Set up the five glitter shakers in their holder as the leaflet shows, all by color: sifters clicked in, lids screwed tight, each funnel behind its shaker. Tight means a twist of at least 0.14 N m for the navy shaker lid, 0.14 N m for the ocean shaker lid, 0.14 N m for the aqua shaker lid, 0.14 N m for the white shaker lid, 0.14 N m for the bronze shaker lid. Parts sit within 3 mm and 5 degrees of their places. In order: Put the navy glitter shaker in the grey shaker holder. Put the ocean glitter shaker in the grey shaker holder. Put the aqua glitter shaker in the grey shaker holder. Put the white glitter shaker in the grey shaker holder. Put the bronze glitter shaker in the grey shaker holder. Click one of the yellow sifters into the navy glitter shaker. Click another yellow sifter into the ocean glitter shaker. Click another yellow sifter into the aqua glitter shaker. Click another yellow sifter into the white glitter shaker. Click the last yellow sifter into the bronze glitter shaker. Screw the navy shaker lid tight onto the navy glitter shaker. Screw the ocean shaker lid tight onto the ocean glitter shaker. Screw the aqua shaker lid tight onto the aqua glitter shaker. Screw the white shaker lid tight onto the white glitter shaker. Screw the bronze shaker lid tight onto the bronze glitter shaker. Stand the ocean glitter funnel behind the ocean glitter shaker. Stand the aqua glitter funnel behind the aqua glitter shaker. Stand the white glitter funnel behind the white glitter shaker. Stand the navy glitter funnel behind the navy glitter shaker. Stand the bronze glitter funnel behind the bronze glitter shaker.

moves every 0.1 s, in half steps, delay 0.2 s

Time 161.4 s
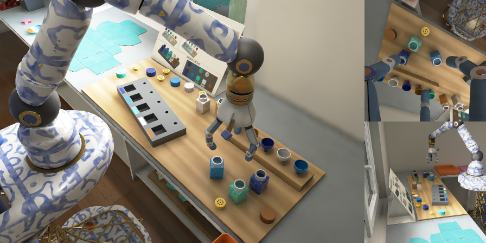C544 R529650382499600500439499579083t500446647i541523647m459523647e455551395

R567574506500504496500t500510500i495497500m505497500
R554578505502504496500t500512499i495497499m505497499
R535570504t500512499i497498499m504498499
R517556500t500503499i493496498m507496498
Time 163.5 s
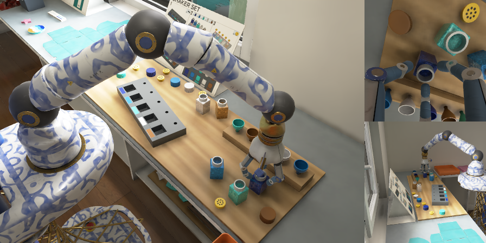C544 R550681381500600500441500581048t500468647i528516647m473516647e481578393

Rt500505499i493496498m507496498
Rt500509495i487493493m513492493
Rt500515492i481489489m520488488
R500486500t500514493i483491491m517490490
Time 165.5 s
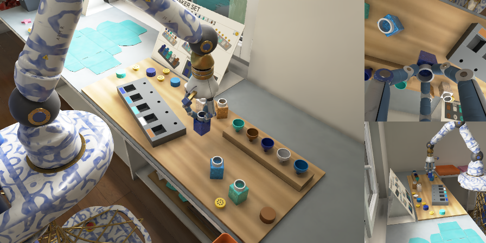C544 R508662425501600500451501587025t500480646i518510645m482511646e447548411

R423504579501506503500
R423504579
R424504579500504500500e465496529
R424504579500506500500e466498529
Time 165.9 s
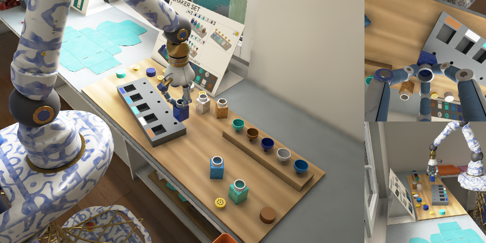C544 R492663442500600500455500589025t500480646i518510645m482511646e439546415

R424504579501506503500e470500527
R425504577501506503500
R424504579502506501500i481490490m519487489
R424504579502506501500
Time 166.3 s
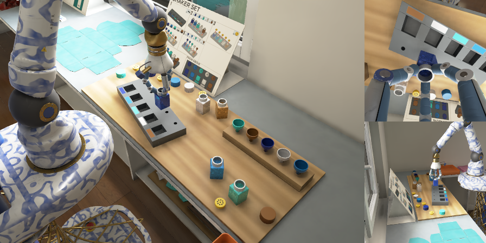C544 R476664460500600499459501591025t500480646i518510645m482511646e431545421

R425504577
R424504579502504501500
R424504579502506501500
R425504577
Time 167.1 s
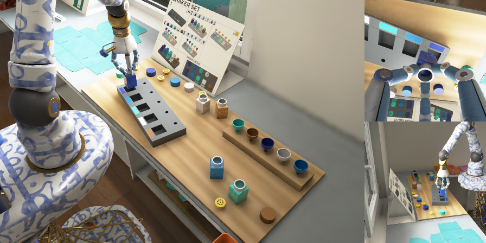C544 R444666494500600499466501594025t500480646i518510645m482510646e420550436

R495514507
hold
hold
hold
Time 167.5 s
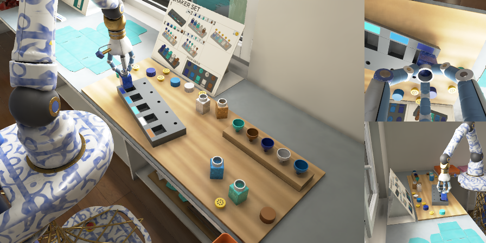C544 R440671497500600500466500594025t500480646i518510645m482510646e419553441

R505500498499502497500
R510502497
R512504496499504497500
R512504496
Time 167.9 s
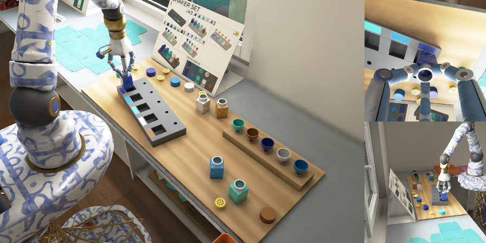C544 R441671497501600499467501594025t500480646i518510645m482510646e419553441

R507506499
R503510499
R500514500
R500512500
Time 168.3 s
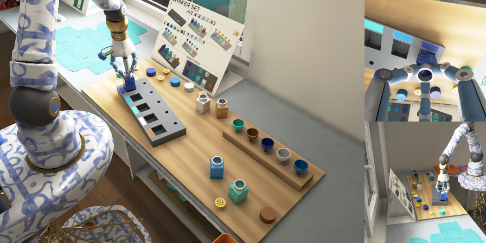C544 R443672497501600499468501595025t500480646i518510645m482510646e419554442

R500506500
hold
hold
R500510500
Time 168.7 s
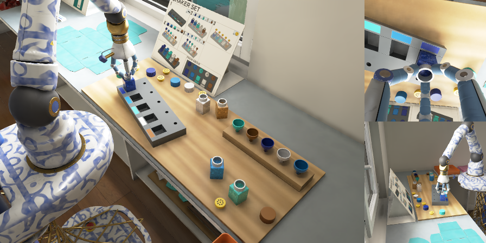C544 R443675497501600499468501595025t500480646i518510645m482510646e420555443

R501522498
R501526498
R500522500
R500512500
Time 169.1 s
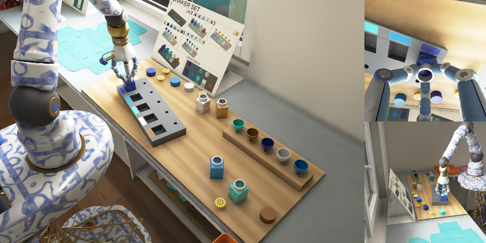C544 R443678496501600499468501595025t500480646i518510645m482510646e420556444

Ri482490490m519486488
R500502500
hold
Rt500512495i486492493m514490492
Rt500504498i495497498m505496498
R500500500t500499500i501500500m499500500
Rt500499500i501501500m499501500
R500496500t500499500i501501500m499501500
R501478498t500498500i501501500m498501500
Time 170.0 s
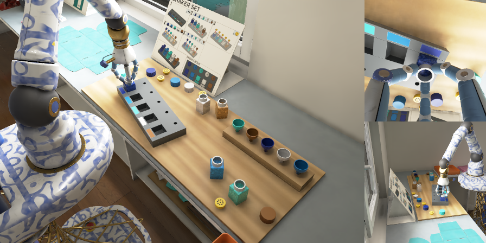C544 R443680496502600499468501595028t500478646i519510646m481511646e421557446

R505458493501500503500t500494500i505503500m495503500e495478476
R527460466501504503500t500492500i507504500m493504500e504472463
R549474438501506503500e516472457
R562486422500510500500i504503501e523476455
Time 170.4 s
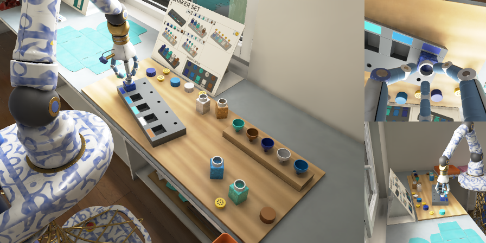C544 R444674495500600500468500595036t500474646i522512646m477513646e420555443

R564494416500512500500e525480460
R567498415498514499500t500499501
R568498413498514499500
R568498413498514499500
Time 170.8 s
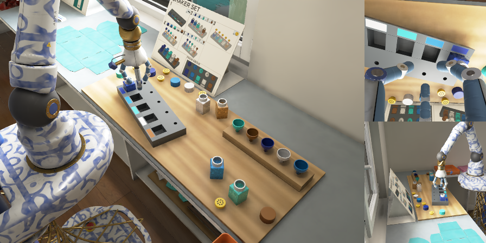C544 R457672478500600501476499597047t500469646i527516647m473516646e424549434

R567498415498514499500
R567498415498514499500
R567498415498512499500
R565498414500512500500
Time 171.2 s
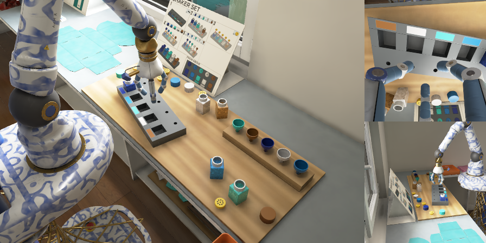C544 R471671460500600500486500599047t500468647i528516647m473516646e430547426

R565498414500514500500
R567496415498514499500
R567496415498514499500
R567498415498514499500
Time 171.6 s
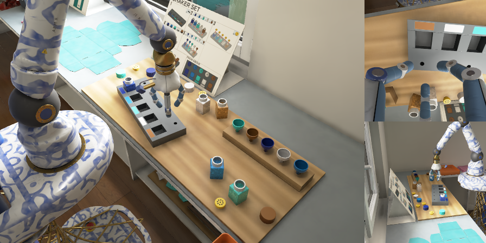C544 R485671441500600501496499600047t500468647i528516647m473516646e437546419

R568498413498514499500
R565498414498514499500e535514484
R565498414498514499500e535516484
R567498415499512497500e539518479
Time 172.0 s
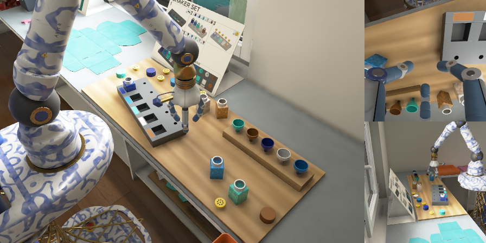C544 R500670423499600500506500600047t500468647i528516647m473516646e444548413

R567498415501512498500
R564498416500512500500
R560502421498510499500
R542518446499506497500
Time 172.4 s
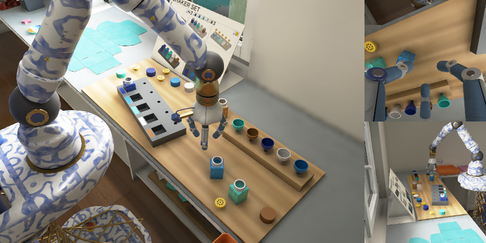C544 R514670404500600501516499599047t500468647i528516647m473516646e453551409

R522532472
R508524490
hold
hold
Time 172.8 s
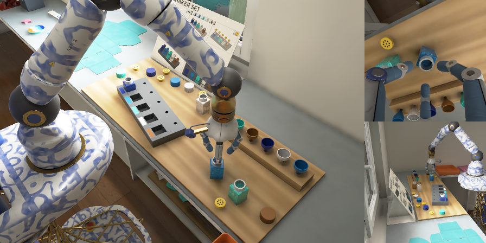C544 R522674394500600500519500598047t500468647i528516647m473516646e461557404

hold
R500500500
hold
R496508500
R490518503
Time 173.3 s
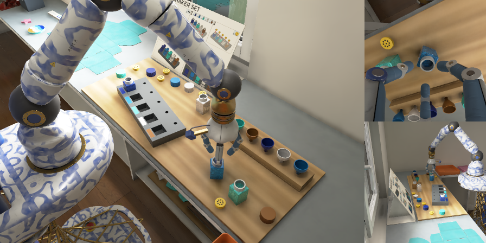C544 R522674394500600500519500598047t500468647i528516647m473516646e462557404

R490526504
R495530502
R498524499
R500512500
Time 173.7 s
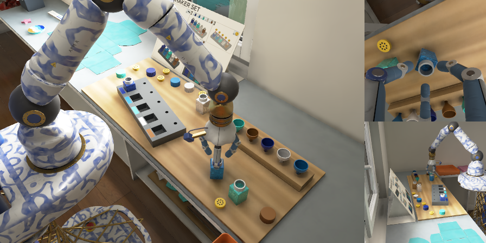C544 R520678394500600500519500598047t500468647i528516647m473516646e463558404

hold
hold
Rt500504500i497498500m502499501
Rt500509500i492496500m507496501
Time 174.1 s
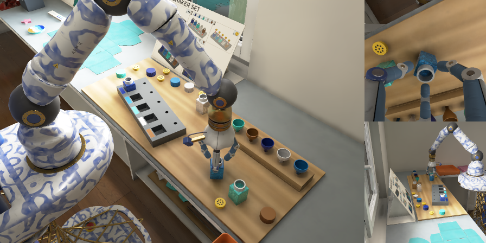C544 R520681394500600500519500598047t500468647i528516647m473516646e464560404

Rt500512500i489494500m510494500
Rt500503499i496498499m504498499
Rt500509496i489494495m511494495
Rt500514494i483490491m517490491
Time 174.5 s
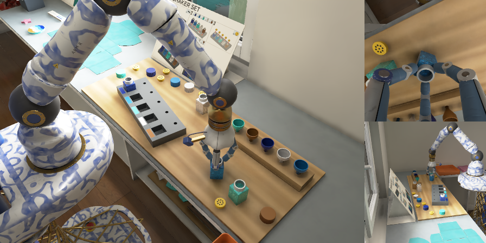C544 R520681394500600500519500598030t500478647i520512647m479512647e464560404

R499496502t500510497i488493495m512493495
R495478507t500510496i487492494m513492494
R484458517t500511495i486492493m514491493
R464454541499494502500t500512495m515491493
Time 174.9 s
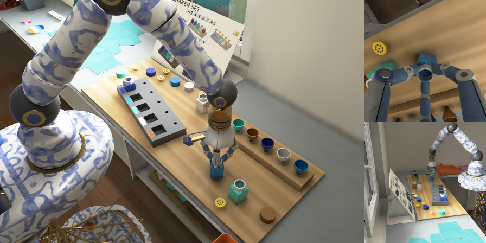C544 R520681395500600500519500598026t500480646i518511646m481511646e464559405

R447462567499488502500t500513494i484491492m516491492
R437476580499486502500t500514493i482490490m518490490
R433486585500486500500t500516493i480489489m520488489
R430490586500484500500e449478529
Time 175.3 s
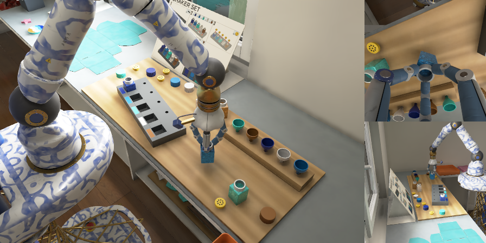C544 R511672405500600500514500599026t500480646i518510646m482511646e455553407

R430490586501484503500e452482528
R430492586501484503500
R431494584501484503500
R431492584500484500500
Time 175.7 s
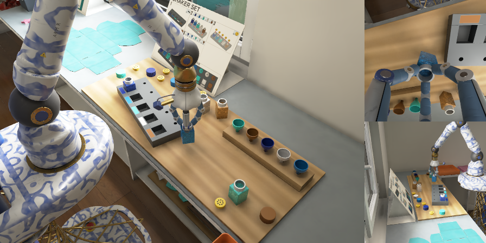C544 R497670424500600500502500600025t500480646i518510646m482511646e444547413

R432492587502484501500
R432492587501484503500
R432492587501484503500
R430492586502484501500
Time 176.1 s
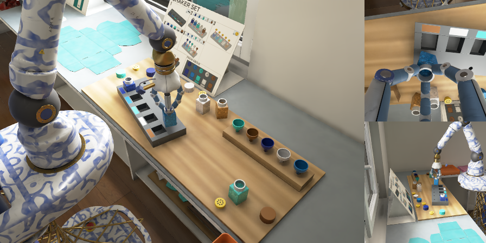C544 R482669442500600500490500600025t500480646i518510646m482511646e435545417

R430492586502484501500
R431492584500484500500
R431492584499484502500
R433494585501484503500
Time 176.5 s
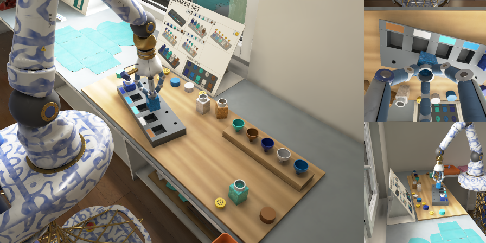C544 R467667461501600500478501598025t500480646i518510646m482511646e428545421

R438498578502486501500
R452512558502492501500
R470524535
R487520516
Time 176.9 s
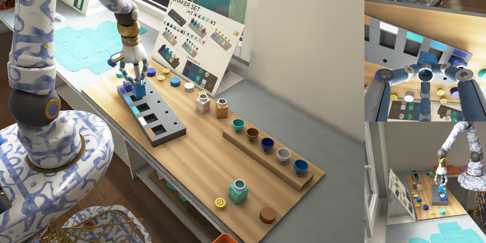C544 R454666478501600499468501595025t500480646i518511646m482511646e424546428

hold
hold
hold
R500504500498504499500
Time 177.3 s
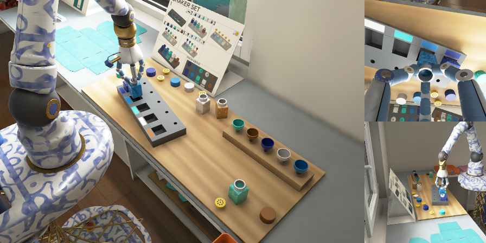C544 R451670482500600500468500595025t500480646i518510646m482511646e424549432

R498510499494506498500
R498512499494504498500
R500512500e494506515
R501512498
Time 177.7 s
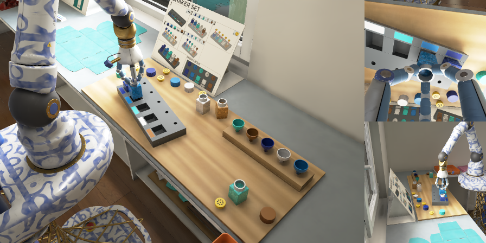C544 R451671481501600497470503595025t500480646i518510646m482511646e423549434

R500512500
R500508500
hold
hold
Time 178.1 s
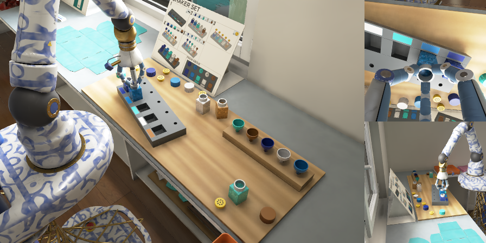C544 R451674481501600497471504596025t500480646i518510646m482511646e423551436

hold
R501510498
R501522498
R500526500
R500520500
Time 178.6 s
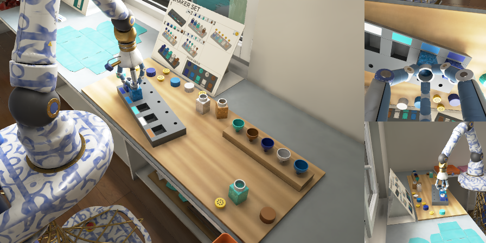C544 R451675481501600497471503596025t500480646i518510646m482511646e423551437

R500512500
hold
Rt500516492i479490489
hold
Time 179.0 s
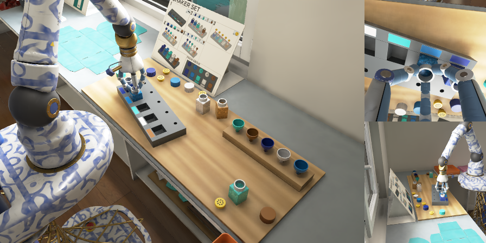C544 R451679481501600497471504596025t500480646i518510646m482511646e424553440

Rt500512494i484492492m515491492
R500500500t500504498i494497498m505497498
R500498500t500499500i501500500m499500500
Rt500499500m499501500
R500494500t500498500i501501500m499501500
R501476498504500502500t500498500i502501500m499501500
R508458490507500503500t500494500i505503500m495502500
R529462460t500491500i507504500m493503500
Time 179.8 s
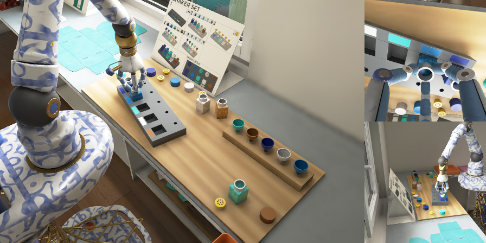C544 R451678481501600497471503596030t500477646i520512646m480512646e424553439

R552476431
R566490417
R569496411
R569498411
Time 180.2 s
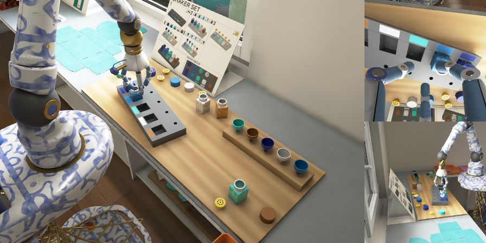C544 R458672471500600500471499596045t500469646i526515646m474515646e426547430

R569498410i501500500
R569498410
R569498411
R569498411
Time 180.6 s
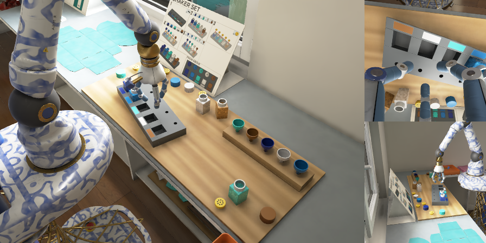C544 R473671452499600501471499596047t500468646i527516646m473515646e432545421

R569498411499502497500e524502478
R569498411
R567498411
R568498409498500499500
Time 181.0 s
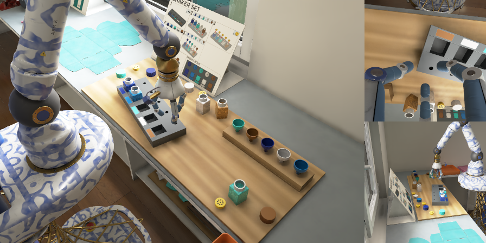C544 R488671433500600501471499596047t500468646i528516646m473516646e439545414

R569498411
R569498411
R569496411
R567498411
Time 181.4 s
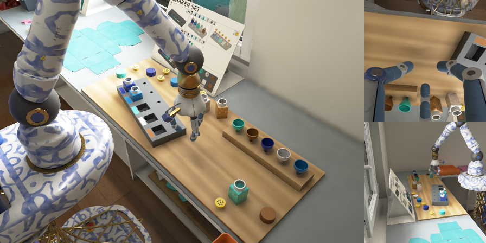C544 R502670413499600501471499596047t500468646i528516646m473515646e447547408

R567498411
R569498411
R569498411
R566498412e542534472
